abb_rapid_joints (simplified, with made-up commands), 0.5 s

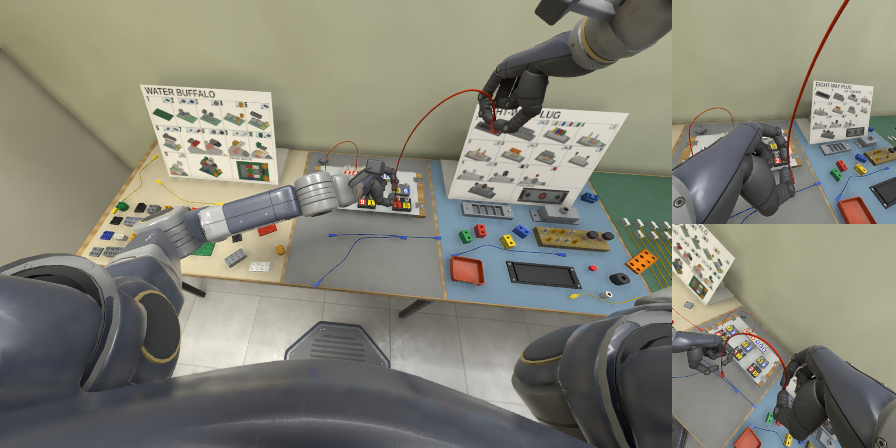R joints 57 97 -54 101 91 -98 32, 454 -221 472, -15 1 -99, 96 23 -14, 0, tips 17 34 106, 20 55 108, 6 45 63, -10 43 56, -22 42 51. L joints 30 52 -88 109 23 -52 98, 454 -102 272, -1 -74 -67, -100 1 0, 1, tips 17 -34 107, 24 -55 108, 7 -45 63, -10 -43 56, -22 -42 51. Torso joints 649. Base. Camera 100 5 731, 49 5 -87, 9 -100 0
T_ROB_R: MoveAbsJ [57.3,97.4,-54.3,100.5,90.6,-98.0,32.5], v10, fine, tool0;
T_ROB_R: g_MoveTo 0.1;
T_ROB_R: Set_thumb [17.5,34.5,106.2];
T_ROB_R: Set_index [20.5,54.6,108.3];
T_ROB_R: Set_middle [6.4,44.6,62.8];
T_ROB_R: Set_ring [-10.1,43.0,55.9];
T_ROB_R: Set_little [-21.8,41.5,51.1];
T_ROB_L: MoveAbsJ [30.2,52.4,-88.5,108.7,23.4,-52.5,98.0], v10, fine, tool0;
T_ROB_L: g_MoveTo 1.2;
T_ROB_L: Set_thumb [17.1,-33.6,106.8];
T_ROB_L: Set_index [24.3,-55.0,108.2];
T_ROB_L: Set_middle [6.8,-44.7,62.9];
T_ROB_L: Set_ring [-10.1,-43.0,55.9];
T_ROB_L: Set_little [-21.9,-41.7,50.8];
Set_torso [649.2];
Set_base [0.0,0.0,0.0];

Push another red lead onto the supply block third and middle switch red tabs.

T_ROB_R: g_MoveTo 0.0;
T_ROB_R: Set_thumb [18.4,41.5,103.1];
T_ROB_R: Set_index [20.7,47.2,104.1];
T_ROB_R: Set_middle [6.4,44.6,62.7];
T_ROB_R: Set_ring [-10.2,43.2,55.6];
T_ROB_R: Set_little [-21.4,41.5,51.1];
T_ROB_L: g_MoveTo 13.1;
T_ROB_L: Set_thumb [17.1,-27.4,106.5];
T_ROB_L: Set_index [17.8,-66.2,107.2];
T_ROB_L: Set_middle [5.8,-43.5,73.0];
T_ROB_L: Set_ring [-9.9,-41.3,63.8];
T_ROB_L: Set_little [-21.6,-39.4,56.7];
Set_base [0.1,0.0,0.0];
